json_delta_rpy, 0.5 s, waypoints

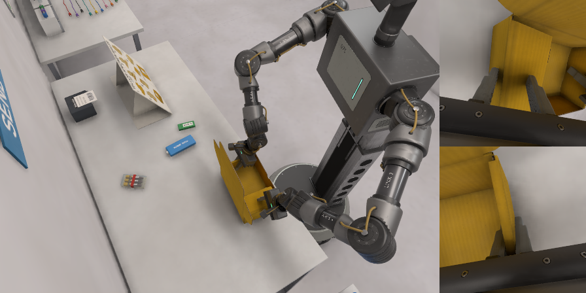R 517 10 30, 41 4 -91, 15 -99 2, 9. L 474 240 83, 31 -36 -88, 4 -92 39, 45. Base. Camera 765 678 1289, -14 -53 -84, -97 25 0

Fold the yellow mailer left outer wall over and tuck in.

{"right": {"position": {"x": -0.2, "y": -0.1, "z": -0.5}, "rotation": {"roll": 0.2, "pitch": -0.7, "yaw": 1.0}, "grip": 0.00}, "left": {"position": {"x": 8.8, "y": 7.7, "z": -38.9}, "rotation": {"roll": 21.9, "pitch": -4.7, "yaw": 6.4}}}
